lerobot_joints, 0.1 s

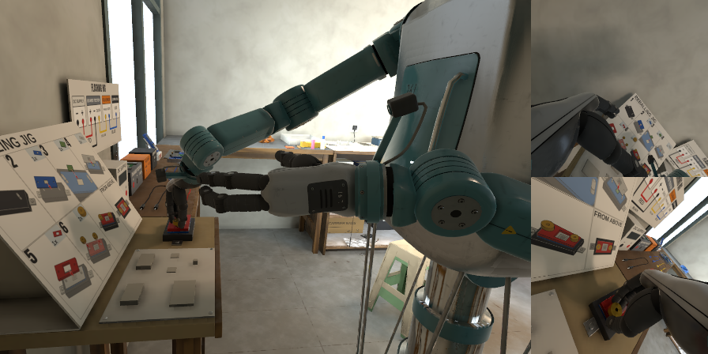R joints 57 20 -78 65 24 -86 109, 552 -228 45, 0 0 -100, 53 -85 0, 23, tips 15 29 124, 24 67 126, 6 66 125. L joints -28 0 -11 136 15 -26 79, 383 103 257, 60 -80 -1, -78 -59 21, 96, tips 15 12 123, 21 -106 124, 4 -106 125. Torso joints 436. Camera 374 492 347, -4 -97 -25, -100 2 6
{"right_j1.pos": 56.9, "right_j2.pos": 20.3, "right_j3.pos": -77.7, "right_j4.pos": 65.2, "right_j5.pos": 23.6, "right_j6.pos": -86.1, "right_j7.pos": 109.3, "right_grip.pos": 24, "right_thumb_x.pos": 14.6, "right_thumb_y.pos": 28.6, "right_thumb_z.pos": 124.1, "right_index_x.pos": 23.8, "right_index_y.pos": 67.1, "right_index_z.pos": 125.9, "right_middle_x.pos": 6.4, "right_middle_y.pos": 65.7, "right_middle_z.pos": 125.2, "left_j1.pos": -27.6, "left_j2.pos": 0.0, "left_j3.pos": -10.8, "left_j4.pos": 136.4, "left_j5.pos": 15.0, "left_j6.pos": -25.8, "left_j7.pos": 79.3, "left_grip.pos": 100, "left_thumb_x.pos": 15.1, "left_thumb_y.pos": 11.9, "left_thumb_z.pos": 123.1, "left_index_x.pos": 21.2, "left_index_y.pos": -105.6, "left_index_z.pos": 124.3, "left_middle_x.pos": 4.1, "left_middle_y.pos": -106.2, "left_middle_z.pos": 125.3, "t1.pos": 436.2}

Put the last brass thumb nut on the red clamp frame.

{"right_j1.pos": 57.1, "right_j2.pos": 29.8, "right_j3.pos": -82.1, "right_j4.pos": 76.7, "right_j5.pos": 22.9, "right_j6.pos": -72.3, "right_j7.pos": 94.4, "right_grip.pos": 36, "right_thumb_x.pos": 14.6, "right_thumb_y.pos": 19.6, "right_thumb_z.pos": 124.1, "right_index_x.pos": 23.8, "right_index_y.pos": 75.1, "right_index_z.pos": 125.9, "right_middle_x.pos": 6.4, "right_middle_y.pos": 74.7, "right_middle_z.pos": 125.2, "left_j1.pos": -27.6, "left_j2.pos": 0.0, "left_j3.pos": -10.8, "left_j4.pos": 136.5, "left_j5.pos": 15.0, "left_j6.pos": -25.9, "left_j7.pos": 79.3, "left_grip.pos": 100, "left_thumb_x.pos": 15.1, "left_thumb_y.pos": 11.9, "left_thumb_z.pos": 123.1, "left_index_x.pos": 21.2, "left_index_y.pos": -105.6, "left_index_z.pos": 124.3, "left_middle_x.pos": 4.1, "left_middle_y.pos": -106.1, "left_middle_z.pos": 125.3, "t1.pos": 436.0}
